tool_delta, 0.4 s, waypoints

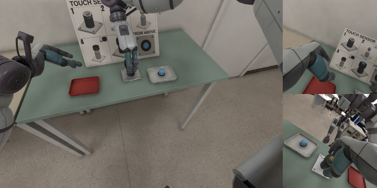R -50 363 461, 1 100 1, 26 1 -97, 68, tips 22 12 153, 30 100 155, 6 100 154. L -288 319 427, 53 64 56, 71 2 -70, 32, tips 21 -22 153, 21 -95 154, 8 -54 93. Base. Camera 442, 0 79 61, 100 0 0

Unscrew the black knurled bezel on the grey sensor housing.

R498500499499499603497t499503500m500501500 L500500500t500501500i500500500m500500501 B500500500
